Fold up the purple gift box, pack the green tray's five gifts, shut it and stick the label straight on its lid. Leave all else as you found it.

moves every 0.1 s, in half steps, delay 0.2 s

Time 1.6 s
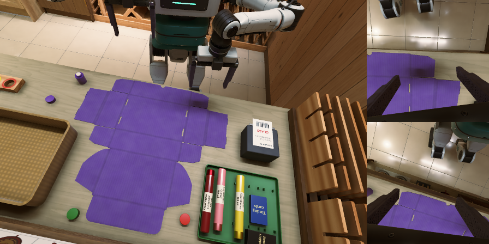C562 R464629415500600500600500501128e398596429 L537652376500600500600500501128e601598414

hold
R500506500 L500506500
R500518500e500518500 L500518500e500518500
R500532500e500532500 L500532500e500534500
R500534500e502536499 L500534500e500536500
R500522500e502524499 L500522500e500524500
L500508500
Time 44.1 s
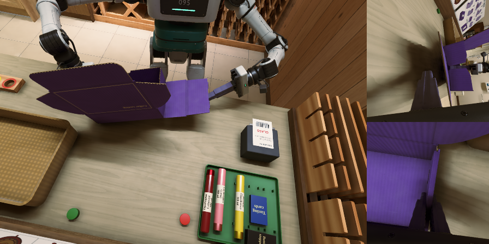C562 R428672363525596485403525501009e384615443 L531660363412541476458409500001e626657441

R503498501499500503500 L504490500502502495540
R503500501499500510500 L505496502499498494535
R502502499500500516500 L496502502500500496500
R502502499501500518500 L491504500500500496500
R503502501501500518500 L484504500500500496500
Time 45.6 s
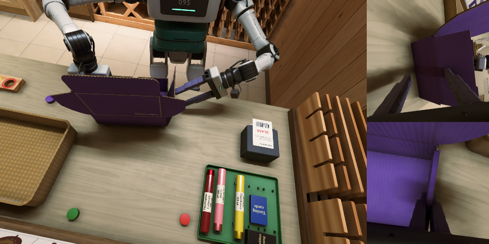C562 R429672363500599485400501501009e389612436 L506656362414550488449414501076e609652423

L441490501498498492500
L453492501499500482500
L470504503500500470500
L488508500500498470500
L497506499499498482500
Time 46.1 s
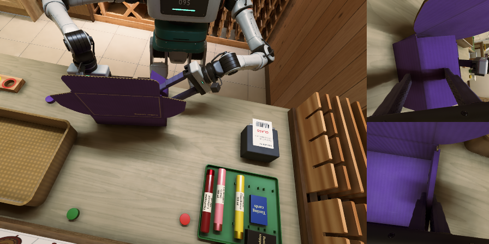C562 R429672363499599485400500501009e389612436 L493654363422560486439421501076e599644415

hold
hold
hold
hold
L496512500501500486500
L493522499501502470500
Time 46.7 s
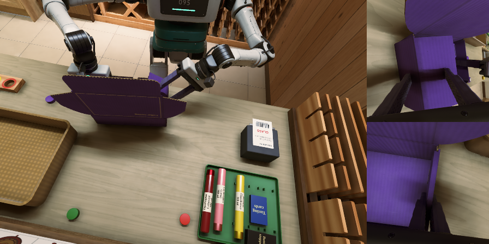C562 R429672363499599485400500501009e389612436 L492655363426566485433426501077e597641413

L493526499500502463500
L496526500499500462500
L498522501499498462500
L500516500499500464500
L504514498499500464500
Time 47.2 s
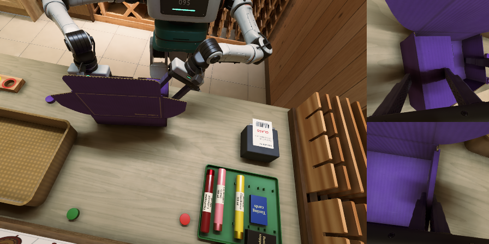C562 R429672363500599485400500501009e389612436 L491660363448584486415447501077e585629407

L504518500499500462500
L506522499499500462500
L511524499500500463500
L513528499500500463500
L515534498500500466500
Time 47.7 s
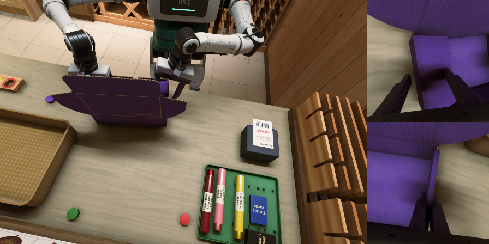C562 R429672363500599485400500501009e389612436 L492662363477596485403477501077e570618406

L518540499500500475500
L521546500498498485500
L515534498
L504512500501500497500
hold
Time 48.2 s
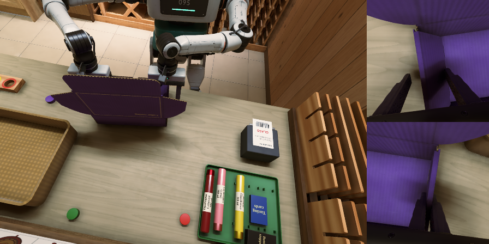C562 R429672363500599485400500501009e389612436 L496672363499599485400500501077e563619406

L500500500500500500460
L502500499500500500460
L501502497500500500460
L499500498
L500500500500500500460
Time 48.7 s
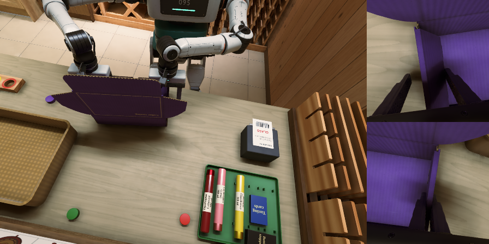C562 R429672363500599485400500501009e389612436 L497673363500599485400500501071e563619406

L500500500500500500462
L502500499
hold
hold
hold
